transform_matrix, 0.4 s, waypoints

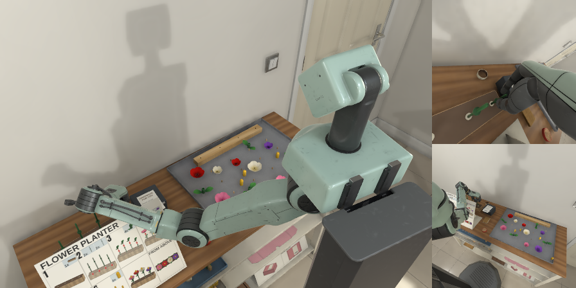R 569 463 130, 2 -1 -100, 79 -61 2, 6, tips 19 38 149, 21 74 150, 8 52 89, -13 48 80. Base. Camera -337 438 1215, 68 -30 -67, -41 -91 -1
matrix: 0.611 0.792 0.022 0.569 0.792 -0.611 -0.009 0.463 0.006 0.022 -1.000 0.130; gripper: 0.006; thumb: 0.019 0.038 0.149; index: 0.021 0.074 0.150; middle: 0.008 0.052 0.089; ring: -0.013 0.048 0.080
base: 0.000 0.000 0.000

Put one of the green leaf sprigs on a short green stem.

matrix: 0.611 0.792 0.022 0.570 0.792 -0.611 -0.009 0.462 0.006 0.022 -1.000 0.156; gripper: 0.015; thumb: 0.019 0.032 0.149; index: 0.020 0.080 0.150; middle: 0.008 0.052 0.090
base: 0.000 0.000 -0.001
